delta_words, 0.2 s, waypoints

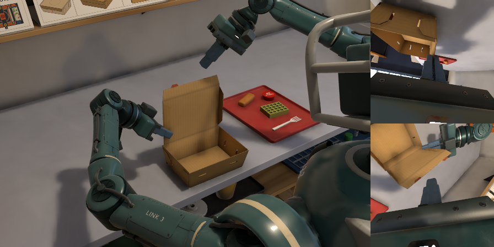R 54 514 1077, -64 76 -10, -70 -63 -33, 0. L -48 689 1007, 67 64 37, -50 1 87, 3. Base. Camera 789, 0 55 84, 100 0 0

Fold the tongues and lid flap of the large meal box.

R left 37 down 7 near 13 tipnear 4 tipright 2 L left 1 ccw 1 close 2 B500500500
